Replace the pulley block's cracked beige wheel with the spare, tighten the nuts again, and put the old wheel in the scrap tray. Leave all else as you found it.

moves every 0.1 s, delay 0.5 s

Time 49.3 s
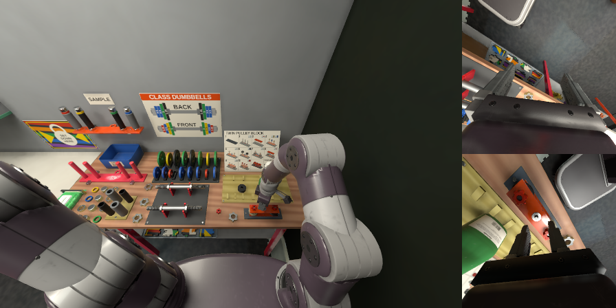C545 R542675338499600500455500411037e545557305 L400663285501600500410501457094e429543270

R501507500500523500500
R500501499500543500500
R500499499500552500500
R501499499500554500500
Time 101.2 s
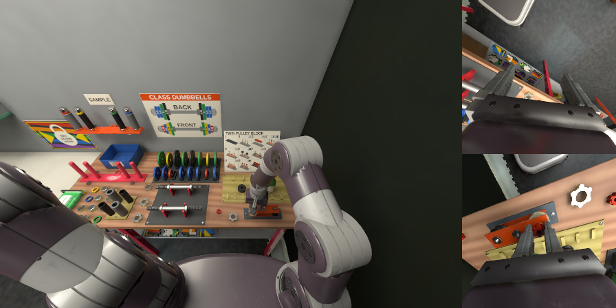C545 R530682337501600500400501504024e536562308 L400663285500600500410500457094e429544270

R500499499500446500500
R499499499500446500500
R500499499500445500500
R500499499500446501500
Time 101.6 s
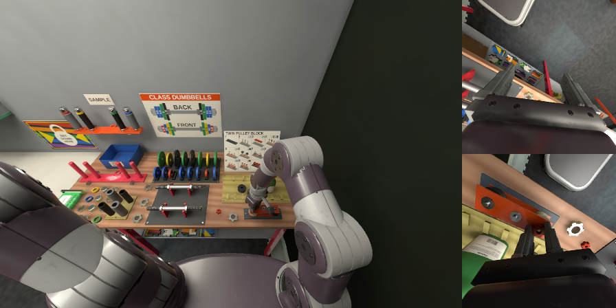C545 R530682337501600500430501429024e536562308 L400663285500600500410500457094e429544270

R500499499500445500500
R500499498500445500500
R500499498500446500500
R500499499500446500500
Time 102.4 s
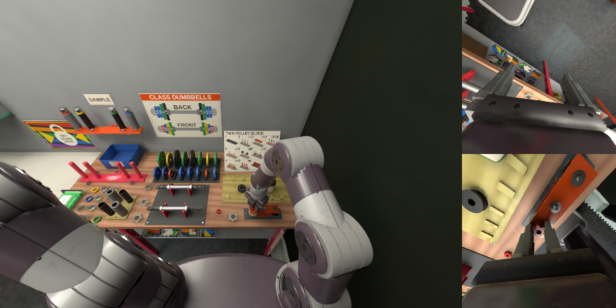C545 R530681337500600501578500438024e537562308 L400663285500600500410500457094e429544270

hold
R501499499500512500511
R501499499500525501500
R500499499499538501500
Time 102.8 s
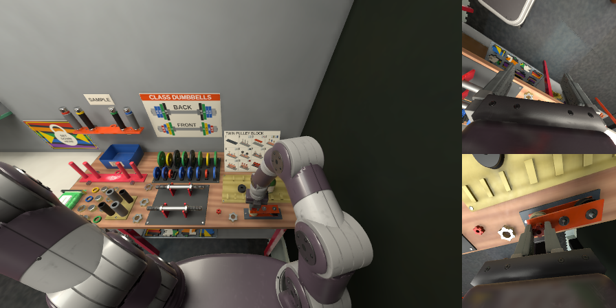C545 R530681337500600500600500492024e537562308 L400663285500600500410500457094e429544270

R500500499499549500500
R501500499500553500500
R501499499500553500500
R501499500500554500500
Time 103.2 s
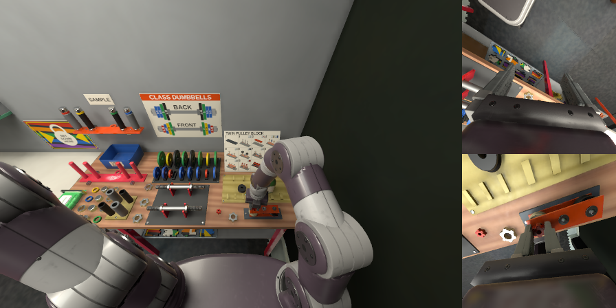C545 R530681337500600501598500480035e537562308 L400663285501600500410500457094e429544270

R500500500500554500500
R500500499500554501500
R501499499500554501500
R501499499500554500500
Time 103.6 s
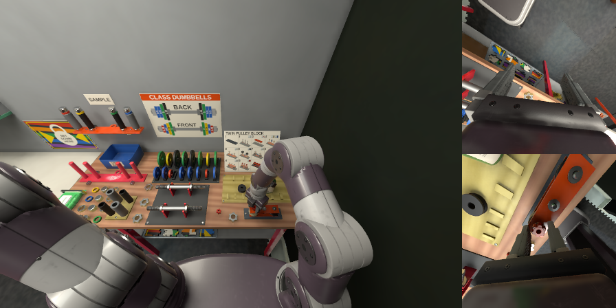C545 R530681337500600500559500420035e537562308 L400663285501600500410500457094e429544270

R501499500500554500500
R501500500500554501500
R501500499500555501500
R500499499499554500500
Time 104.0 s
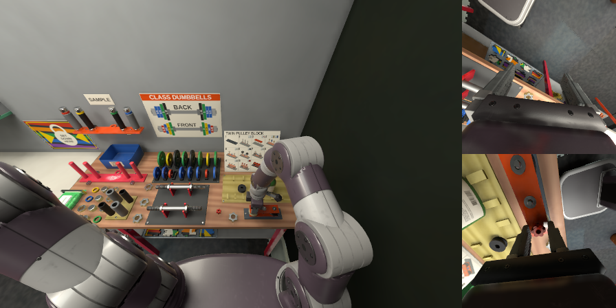C545 R530681337500600500481500402035e537562308 L400663285501600500410500457094e429544270

R500499499499553500500
R500499500500554500500
R501499500500555501500
R501499499500554501500
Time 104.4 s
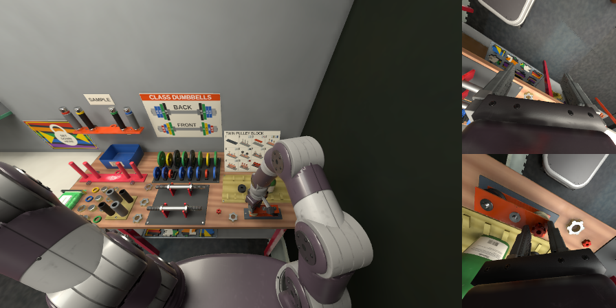C545 R530681337500600500414500448035e537562308 L400663285501600500410500457094e429544270

R501500499500554500500
R500500499500554500500
R500499500500554500500
R501499500500553500500
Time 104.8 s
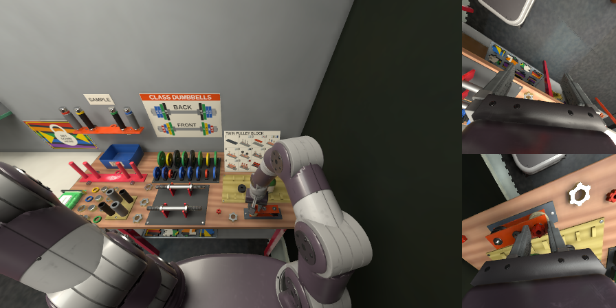C545 R530681337500600500404500528035e536562308 L400663285501600500410500457094e429544270

R501499499500554500500
R501499499500554500500
R500500499501550500500
R500500500501535500500
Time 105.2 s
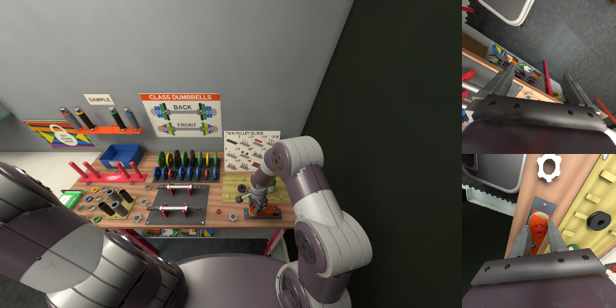C545 R530681337500600500456500590035e537562308 L400663285501600500410500457094e429544270

R501499500500518501500
hold
R501499499500501500500
hold
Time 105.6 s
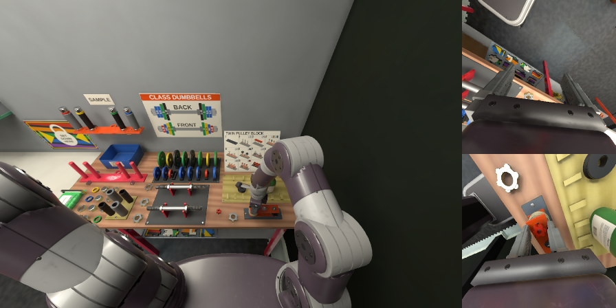C545 R530681337500600500536500593035e537562308 L400663285501600500410500457094e429544270

hold
R500500499500500500465
hold
R501500499
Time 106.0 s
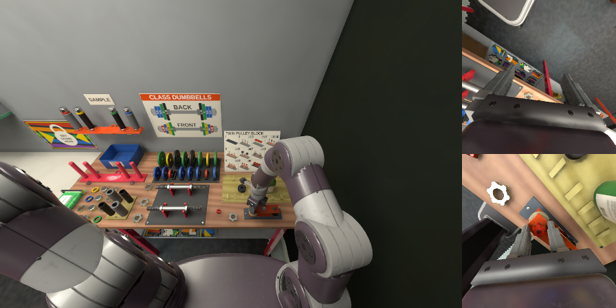C545 R530681337500600500558500581035e537562308 L400663285501600500410500457094e429544270

hold
R501500499500498500500
R501500499500488500500
R501500499500476500500
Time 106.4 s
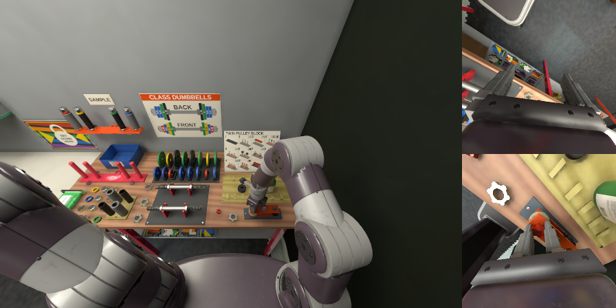C545 R530681337500600500558500581025e537562308 L400663285501600500410500457094e429544270

R501500499501462500500
R500500499501451500500
R500500500500446499500
R500500500500445500500
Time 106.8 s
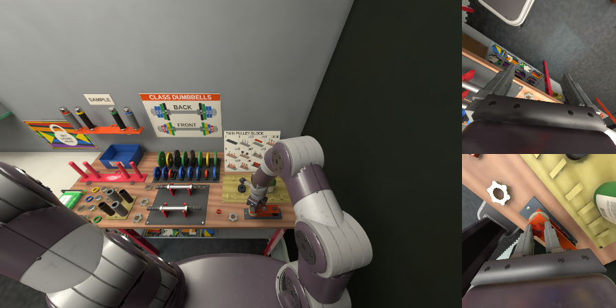C545 R530681337500600500555500584025e537562308 L400663285501600500410500457094e429544270

R500500500500445500500
R500500500501445500500
R500500500501445501500
R500500500500446501500
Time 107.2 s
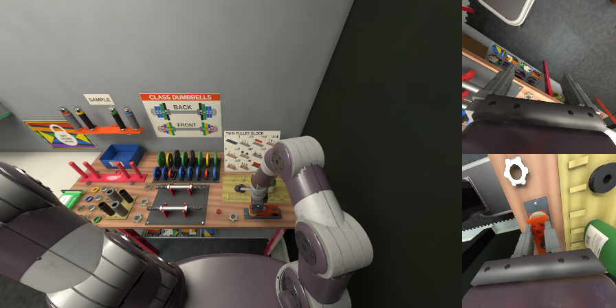C545 R530681337500600500496500600025e537562308 L400663285500600500410500457094e429544270

R500500500500446500500
R500500500500446500500
R500500499500445501500
R500500499500446501500
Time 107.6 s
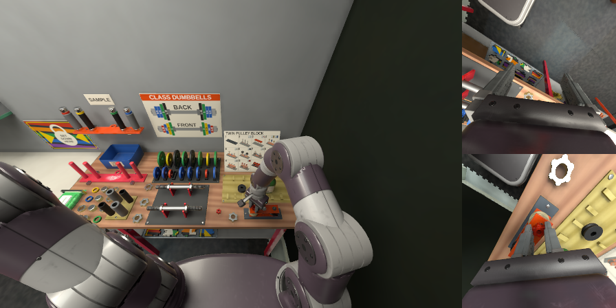C545 R530681337501600500423500563025e536562308 L400663285500600500410500457094e429544270

R499500499500446501500
R499500499500446500500
R500500499500446500500
R500500499500445501500
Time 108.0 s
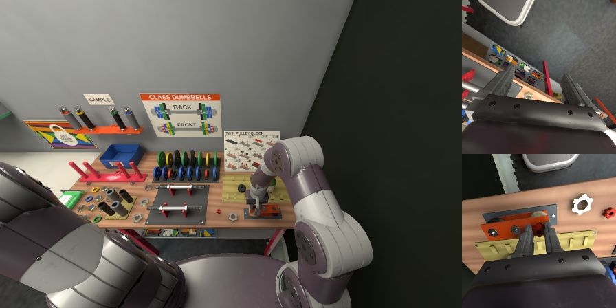C545 R530681338501600500401501485025e536562308 L400663285500600500410500457094e429544270

R500500499500445500500
R500500499500445500500
R500500499500446500500
R500500499500446500500
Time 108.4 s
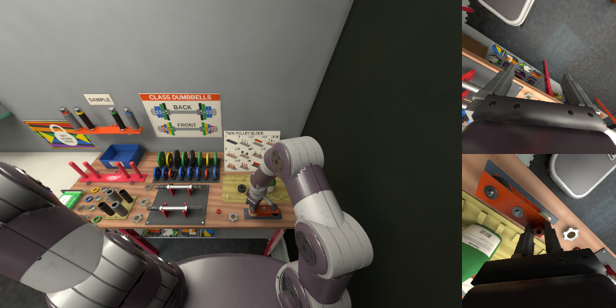C545 R530681338501600500444501417025e536562308 L400663285500600500410500457094e429544270

R500500499500446500500
R500500499500445500500
R500500499500446500500
R500500499500449500500
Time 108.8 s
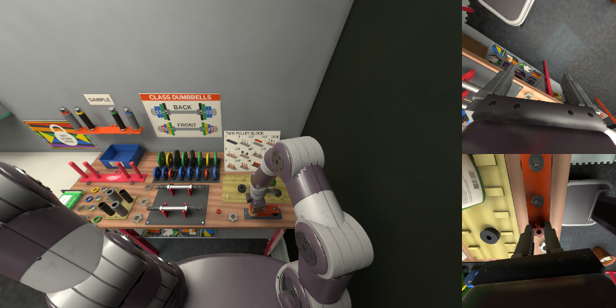C545 R530681338500600500525500403025e537562308 L400663285500600500410500457094e429544270

R501500499500469500500
hold
hold
R500500499500500500500
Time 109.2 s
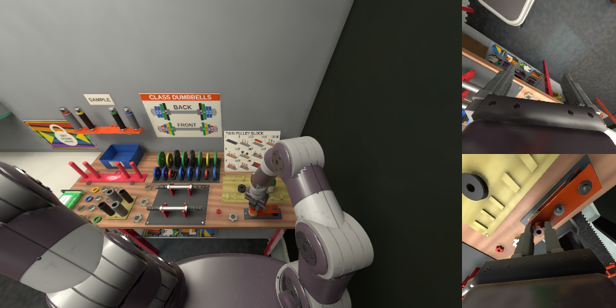C545 R530681338500600500589500454025e537562308 L400663285500600500410500457094e429544270

R500500499500501500510
R500500499500511500500
R500500499500523501500
R501499500500537501500
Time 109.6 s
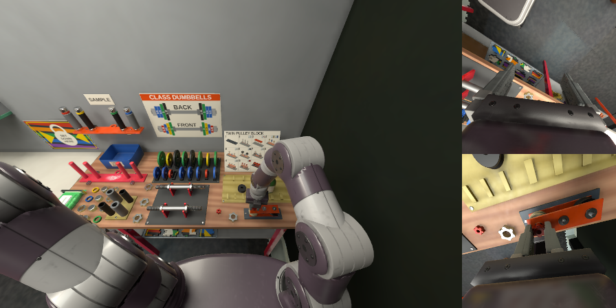C545 R530681337500600500600500490025e537562307 L400663285501600500410500457094e429544270

R501499500500548500500
R501499500500552500500
R501499499500554500500
R501500499500554500500
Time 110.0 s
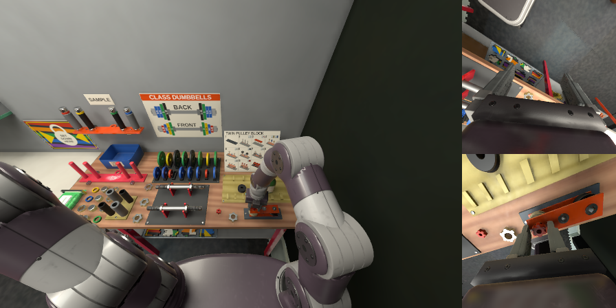C545 R530681337500600500598500479035e537562307 L400663285501600500410500457094e429544270

R500500499500553500500
R500499500500554501500
R501499500500554501500
R501500499500554500500
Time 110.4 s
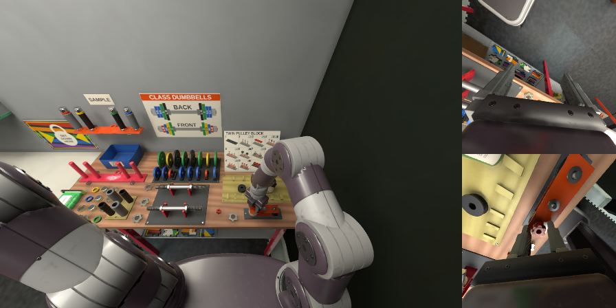C545 R530681337500600500559500419035e537562307 L400663285501600500410500457094e429544270

R500500499500554500500
R500499499500554501500
R501499500500554501500
R501499500499553500500
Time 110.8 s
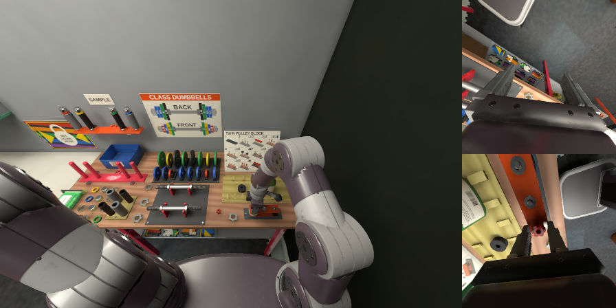C545 R530681337500600500480500402035e537562307 L400663285501600500410500457094e429544270

R501499500499550500500
R500500499500534500500
R500500499501517500500
R501499499500507501500
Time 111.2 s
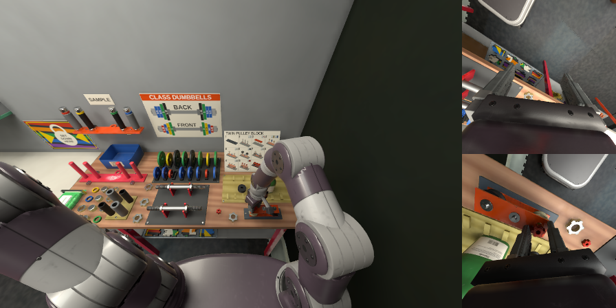C545 R530681337500600500414500448035e537562307 L400663285501600500410500457094e429544270

R501499499
hold
hold
R501500499500499500465
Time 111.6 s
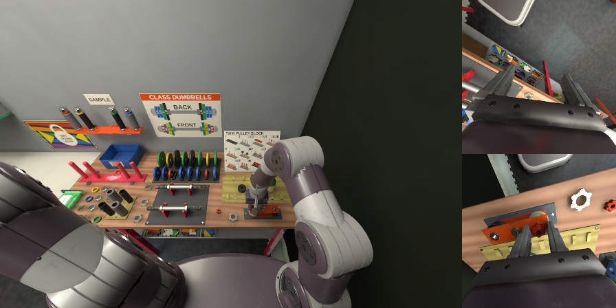C545 R530681337500600500400500508035e537562308 L400663285501600500410500457094e429544270

hold
hold
hold
R500499500500488499500
R500499500501466499500
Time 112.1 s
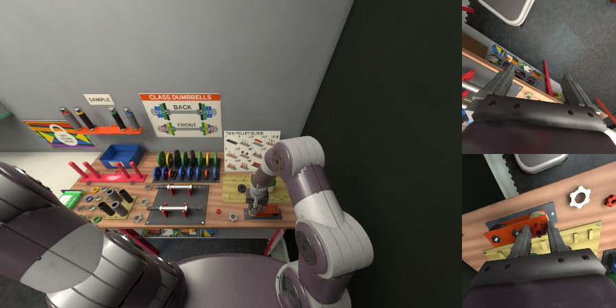C545 R530681337499600500401499511035e537562308 L400663285501600500410500457094e429544270

R501499500501451500500
R501499500500448500500
R500499500500447500500
R500499500501446500500
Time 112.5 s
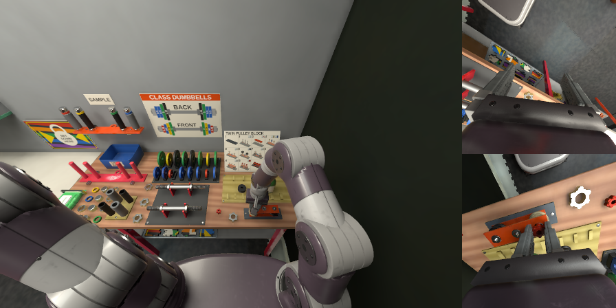C545 R530681337499600500401499511025e537562308 L400663285501600500410500457094e429544270

R500499500501446500500
R500499500501446500500
R500499500501446500500
R500499500501447501500
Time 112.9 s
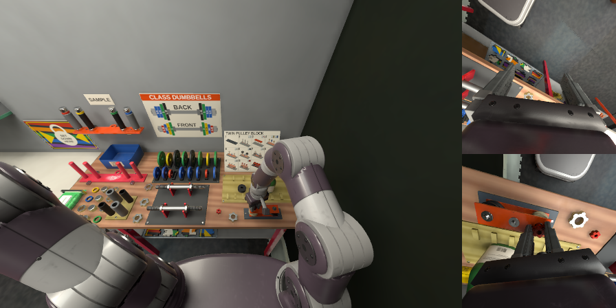C545 R530681337500600499414500449025e537562308 L400663285500600500410500457094e429544270

R500499499501446501500
R499499499501447500500e499497502 Le501500500
R499499499500447500500
R499499499500446501500
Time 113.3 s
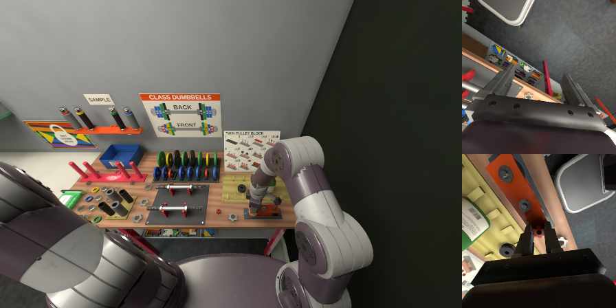C545 R530681337500600499479499402025e537562308 L400663285500600500410500457094e429544270

R500498499500458501500
R500496499500481501500
R500496499
R500497499
